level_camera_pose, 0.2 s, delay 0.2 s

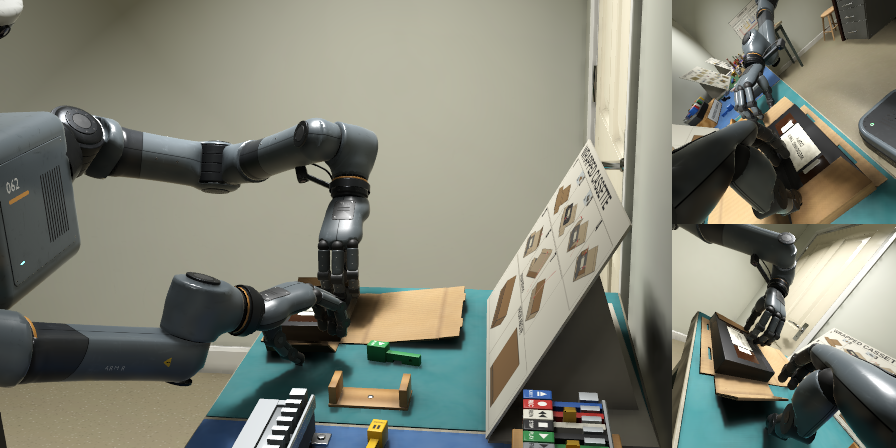R -63 527 1153, 38 87 33, 67 -50 56, 45, tips 17 16 123, 26 77 124, 6 78 124, -15 78 121. L -23 515 1340, 3 100 5, 20 -5 98, 44, tips 17 -16 124, 26 -77 124, 6 -77 124, -15 -78 121. Camera 560, -2 30 95, 100 5 0
R484632538538587533567450556045t500500500i500500500m500500500r500500500 L494629585503600505520495598044t500500500i500500500m500500500r500500500

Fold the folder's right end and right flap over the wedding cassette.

R485632538537587533567450556045 L494634585502600505521495598044t501497501i500496501
